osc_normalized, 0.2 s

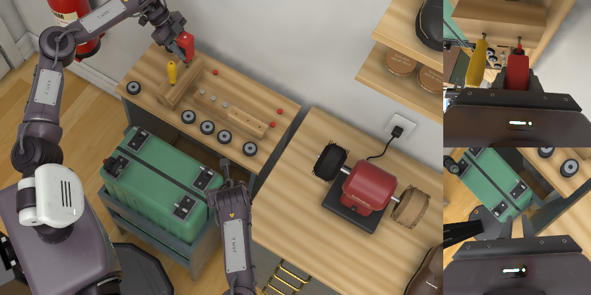R 477 -7 974, 1 42 -91, 98 -18 -7, 20. L 613 447 1024, 32 -58 -75, 88 48 0, 42. Base. Camera 188 -439 2448, 23 34 -91, 87 -49 3

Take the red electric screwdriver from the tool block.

[0.000, 0.000, 0.000, 0.000, 0.000, 0.000, 0.64, -0.004, -0.011, 0.187, 0.000, 0.000, 0.000, 0.42, 0.000, 0.000, 0.000]
